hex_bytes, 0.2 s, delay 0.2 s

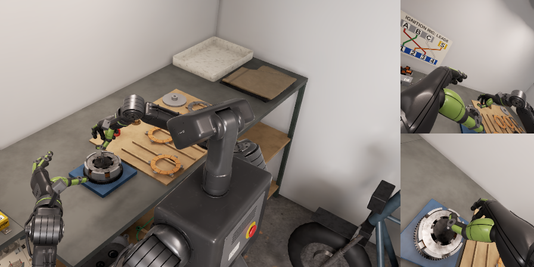R -234 985 1273, 0 100 0, -80 0 60, 24, tips 59 51 105, 17 111 116, 3 69 120, -12 48 101, -19 40 77. L -283 803 928, 39 24 89, 87 24 -44, 96, tips 15 12 123, 21 -106 124, 4 -106 125, -13 -107 122, -28 -104 102. Base. Camera 1107, 5 58 81, 100 -9 0

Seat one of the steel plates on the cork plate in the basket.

800800800800800800C0C80D7F08097FC79B8567FE78B8687FE8157F17FF8117FE800800800800800800000800800800800800800800800800800800800800800800800800800
